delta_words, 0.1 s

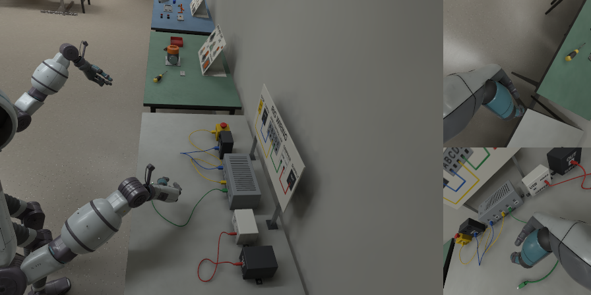R -89 963 847, -1 47 88, 88 43 -22, 8, tips 21 38 153, 23 78 155, 8 55 93. L -543 918 1551, 92 37 -10, 30 -86 -40, 10, tips 22 -36 153, 23 -80 155, 9 -54 93. Base. Camera 1885, 9 65 75, 99 -14 0

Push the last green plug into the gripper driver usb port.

R left 24 down 15 away 2 tipnear 3 ccw 7 tipright 6 open 1t500500500i500500500m500500499 L right 0 open 1t500500500i500500500m500500500 B500500500
